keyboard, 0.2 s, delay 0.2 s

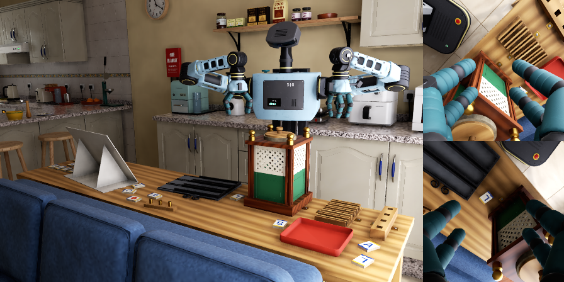R 111 195 1600, 0 100 0, 99 0 16, 69, tips 19 -43 131, 19 43 131, -19 43 131, -19 -43 131. L 492 195 1413, 0 100 0, 19 0 -98, 38, tips 18 27 131, 19 -27 131, -19 -27 131, -19 27 131. Base. Camera 556, -1 20 98, 100 2 0

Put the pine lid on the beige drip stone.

esc
